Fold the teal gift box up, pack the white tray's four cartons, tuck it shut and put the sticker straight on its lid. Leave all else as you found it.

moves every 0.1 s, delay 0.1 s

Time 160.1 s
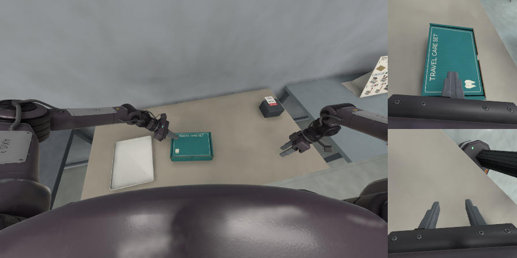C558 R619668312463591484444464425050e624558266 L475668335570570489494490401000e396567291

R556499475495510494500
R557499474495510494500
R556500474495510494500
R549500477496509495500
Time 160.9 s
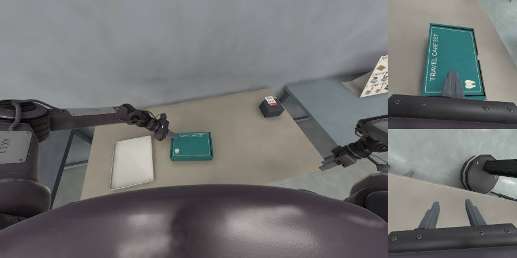C558 R662668293471594481423465447050e620566272 L475668335570570488494490401000e396566291

Re496505503
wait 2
L499500499
hold
B499499501
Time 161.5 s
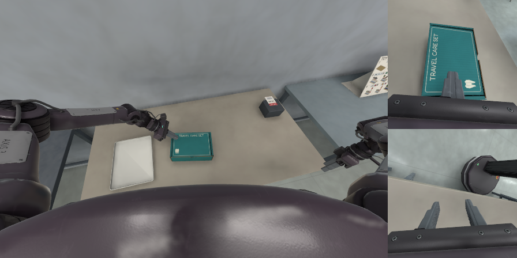C558 R663669293471594481422465447050e619568273 L475668335570570489494490401000e396567291

B498495505
B496489512
B494484519
B491479524
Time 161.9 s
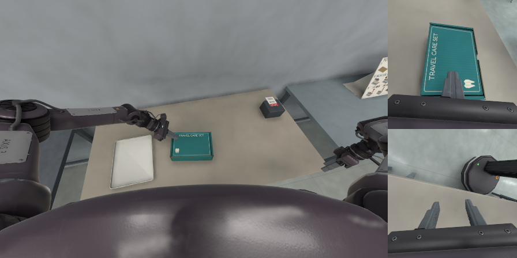C558 R664668292472594481422466448050e620568273 L476669335571570488494490401000e397567291

B489474529
B488469535
B487464540
B485460545
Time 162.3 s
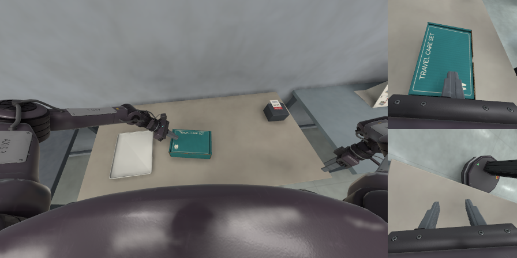C558 R664668292471594481422466447050e619568273 L475668335570570488494490401000e396566291

B484456550
R499499499 B483453554
B482450557
B480447560
